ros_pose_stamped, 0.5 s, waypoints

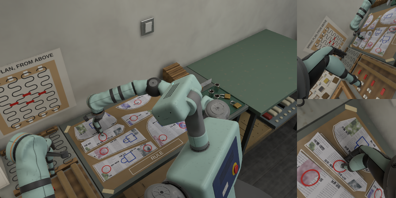R 629 -25 822, -54 20 -82, 78 -26 -57, 0, tips 13 35 104, 17 46 105, 3 46 105. L 466 330 1141, 0 0 -100, -77 64 0, 81, tips 13 10 103, 18 -89 104, 3 -90 105. Base. Camera -69 554 1800, 43 -63 -65, -84 -54 -3
right_pose: {position: {x: 0.6293, y: -0.0246, z: 0.8219}, orientation: {x: -0.776, y: -0.554, z: 0.166, w: 0.250}}
right_gripper: {position: 0.0000}
right_thumb: {thumb_x: 0.0126, thumb_y: 0.0349, thumb_z: 0.1043}
right_index: {index_x: 0.0168, index_y: 0.0459, index_z: 0.1051}
right_middle: {middle_x: 0.0034, middle_y: 0.0460, middle_z: 0.1052}
left_pose: {position: {x: 0.4655, y: 0.3296, z: 1.1413}, orientation: {x: -0.424, y: 0.906, z: -0.001, w: 0.001}}
left_gripper: {position: 0.0806}
left_thumb: {thumb_x: 0.0127, thumb_y: 0.0103, thumb_z: 0.1033}
left_index: {index_x: 0.0178, index_y: -0.0891, index_z: 0.1042}
left_middle: {middle_x: 0.0034, middle_y: -0.0896, middle_z: 0.1052}
base: {forward: 0.0000, left: 0.0000, turn_left: 0.000}

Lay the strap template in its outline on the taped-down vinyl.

right_pose: {position: {x: 0.6292, y: -0.0244, z: 0.8214}, orientation: {x: -0.776, y: -0.554, z: 0.166, w: 0.250}}
right_gripper: {position: 0.0042}
right_thumb: {thumb_x: 0.0124, thumb_y: 0.0315, thumb_z: 0.1046}
right_index: {index_x: 0.0169, index_y: 0.0492, index_z: 0.1057}
right_middle: {middle_x: 0.0033, middle_y: 0.0486, middle_z: 0.1057}
left_pose: {position: {x: 0.4657, y: 0.3293, z: 1.1414}, orientation: {x: -0.424, y: 0.906, z: 0.000, w: 0.002}}
base: {forward: 0.0001, left: 0.0004, turn_left: 0.000}
